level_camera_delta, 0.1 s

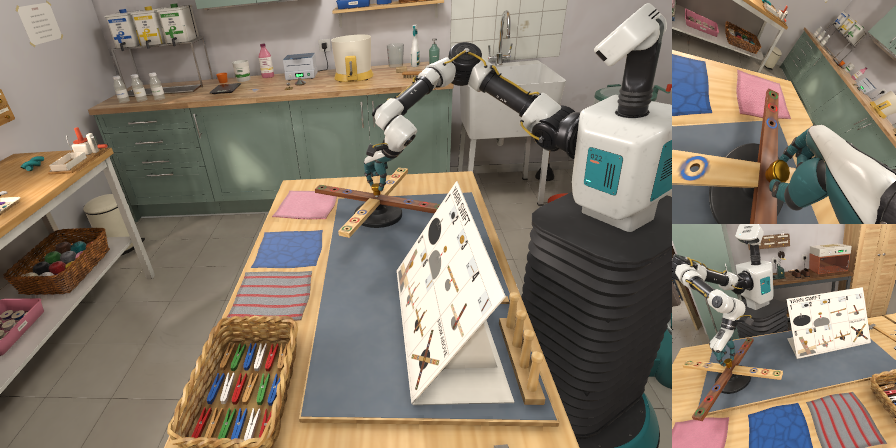R 67 643 1293, 1 100 0, -62 0 79, 15, tips 16 27 124, 16 68 126, 6 45 62, -10 43 56, -22 42 51. Base. Camera 770, -5 51 86, 100 10 0

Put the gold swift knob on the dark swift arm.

R501503500500500500485t501520494i502479493m500500500r500500500l501499501 B500500500
